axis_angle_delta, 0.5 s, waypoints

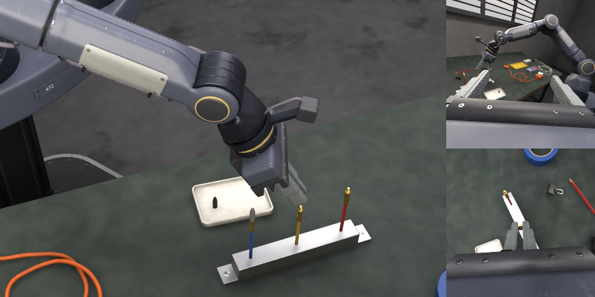R 683 -93 147, 42 27 -87, 54 -84 0, 7. L 413 244 358, 14 -99 -7, -98 -15 14, 110. Camera 988 -715 944, -40 57 -72, 82 57 0

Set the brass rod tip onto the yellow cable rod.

right position: 0.5 0.3 -1.0; gripper: 0.0
left position: 0.0 0.1 0.0; rotation: 0.44 -0.88 -0.14 0.1
